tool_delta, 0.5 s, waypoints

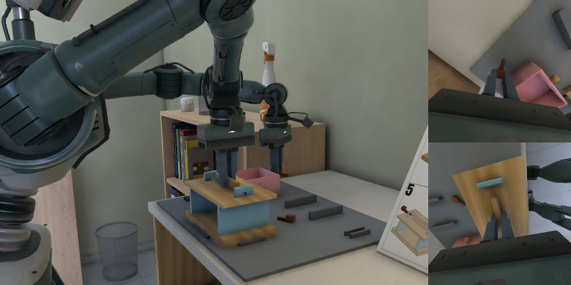R 19 236 843, -1 100 1, -90 0 -44, 9. L 163 288 1119, 0 100 -1, -51 -1 -86, 15. Base. Camera 347, -1 18 98, 100 4 0

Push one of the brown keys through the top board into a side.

R500500498500501500512 L500500496500499500485 B500500500
